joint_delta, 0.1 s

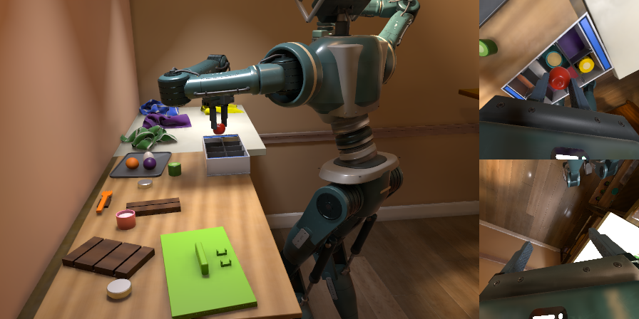R joints -1 121 29 125 -49 92 -136, 296 -293 1160, 0 0 -100, 0 100 0, 110. L joints 81 56 -77 124 -91 97 70, 371 209 980, 1 0 -100, 5 -100 0, 38. Torso joints 400. Base. Camera -722 1138 1332, 69 -65 -32, -69 -72 -2

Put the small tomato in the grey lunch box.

L488457492538490497580499 B500500500
